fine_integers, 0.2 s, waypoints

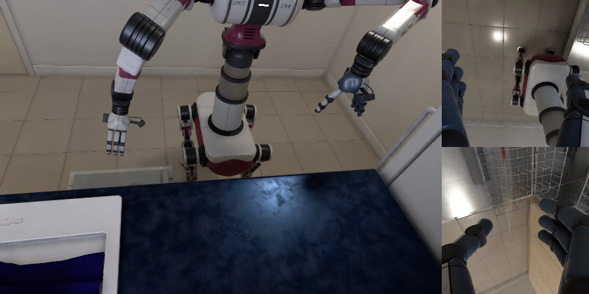R 316 -527 724, 36 -18 -92, 93 0 36, 58, tips 0 -39 145, 23 37 146, 0 37 147, -23 37 147. L 458 249 1032, 0 0 -100, 0 -100 0, 126, tips 0 76 145, 23 -74 147, 0 -74 147, -23 -74 147. Camera 1125 -374 1625, -64 22 -74, 18 97 14
31640,-52731,72387,19795,19066,1910,5817,0,-3858,14492,2303,3699,14645,0,3729,14682,-2303,3704,14650,45798,24878,103178,-31411,-2,8,12610,0,7575,14486,2303,-7408,14653,0,-7409,14653,-2303,-7409,14653

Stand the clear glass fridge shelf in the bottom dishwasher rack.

31629,-52681,73508,19797,19101,1915,5849,0,-3912,14495,2303,3740,14648,0,3684,14690,-2303,3745,14654,45796,24890,103195,-31416,-3,2,12610,0,7575,14485,2303,-7410,14652,0,-7410,14652,-2303,-7410,14652
